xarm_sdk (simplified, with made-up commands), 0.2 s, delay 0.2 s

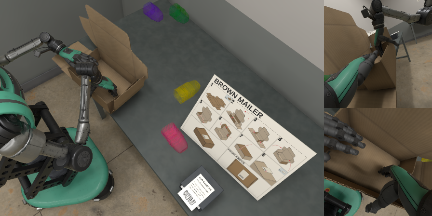R 366 -66 861, -40 0 -92, 91 3 -40, 96, tips 17 -12 122, 21 105 124, 3 108 124, -13 107 122, -28 105 102. L 362 107 846, 4 -52 -85, -49 74 -47, 28, tips 55 -104 74, 27 -141 100, 4 -153 102, -18 -145 98, -40 -121 88. Base. Camera 212 -692 1794, 32 37 -87, 78 -62 2
right.set_servo_cartesian([366.4, -66.2, 860.8, -156.2, -1.0, 91.6])
right.set_gripper_position(850)
right.move_thumb(17.2, -12.3, 122.0)
right.move_index(21.4, 105.3, 124.1)
right.move_middle(3.3, 108.0, 124.5)
right.move_ring(-12.5, 106.6, 121.8)
right.move_little(-28.2, 104.5, 102.0)
left.set_servo_cartesian([361.5, 106.9, 845.6, -151.1, -12.6, -153.4])
left.set_gripper_position(251)
left.move_thumb(55.0, -104.1, 74.0)
left.move_index(26.6, -141.3, 99.9)
left.move_middle(4.2, -153.4, 101.8)
left.move_ring(-17.7, -144.9, 97.6)
left.move_little(-40.2, -120.7, 87.6)
base.move(0.0, 0.0, 0.0)

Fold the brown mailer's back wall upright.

right.set_servo_cartesian([363.8, -67.2, 849.9, -154.1, -0.5, 91.3])
right.move_thumb(16.2, -8.3, 123.0)
right.move_index(21.5, 105.3, 124.1)
right.move_middle(2.2, 102.9, 127.5)
right.move_ring(-12.6, 107.4, 121.3)
right.move_little(-28.8, 104.6, 101.9)
left.set_servo_cartesian([366.9, 110.0, 832.7, -152.3, -13.0, -153.0])
left.set_gripper_position(248)
left.move_thumb(56.8, -103.9, 74.6)
left.move_index(26.8, -142.4, 97.6)
left.move_middle(4.3, -153.4, 101.9)
left.move_ring(-17.5, -145.0, 97.0)
left.move_little(-43.3, -118.0, 90.1)
base.move(-0.2, 0.0, 0.0)
